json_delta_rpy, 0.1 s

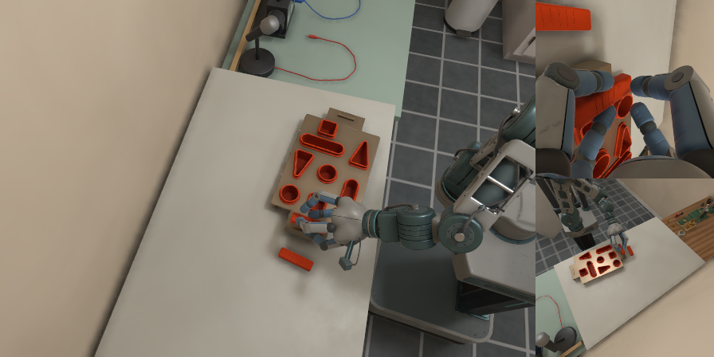R 578 217 104, 79 -3 -62, 40 -73 55, 33, tips 0 -30 157, 22 0 155, 0 22 155, -28 0 158. Base. Camera 584 532 961, 12 -41 -91, -95 -32 1

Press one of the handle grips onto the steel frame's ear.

{"arm": {"position": {"x": 0.4, "y": -0.5, "z": -0.5}, "grip": 0.20, "thumb": {"thumb_x": 0.0, "thumb_y": -1.0, "thumb_z": 0.0}, "index": {"index_x": 1.9, "index_y": 0.0, "index_z": 0.5}, "middle": {"middle_x": 0.0, "middle_y": 2.0, "middle_z": 0.5}, "ring": {"ring_x": -1.9, "ring_y": -0.5, "ring_z": 0.4}}}
